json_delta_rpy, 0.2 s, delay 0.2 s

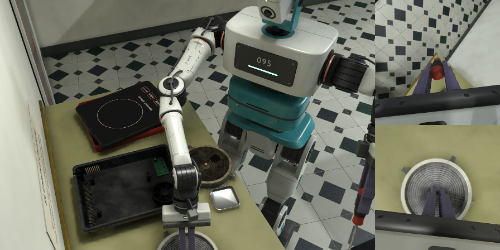R 657 51 34, 32 24 -92, 60 -80 0, 9. L 410 403 272, 45 14 -88, 85 25 47, 27. Base. Camera 1101 338 1035, -62 -40 -68, -55 84 0

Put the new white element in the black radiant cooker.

{"right": {"position": {"x": 0.1, "y": -0.1, "z": 18.0}, "grip": 0.00}, "left": {"grip": 0.00}}
